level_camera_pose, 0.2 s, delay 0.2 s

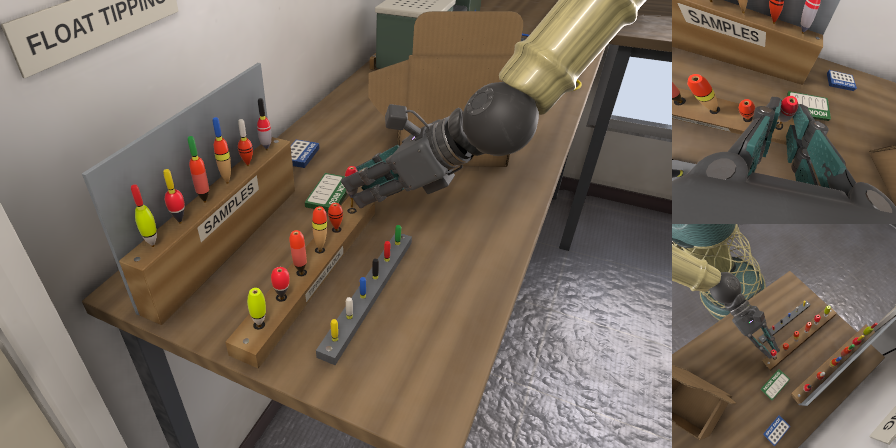R 28 451 665, -69 63 36, 47 1 88, 19. Camera 1333, -2 62 78, 100 3 0
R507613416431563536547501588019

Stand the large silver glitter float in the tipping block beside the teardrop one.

R507615416432563537547500588014
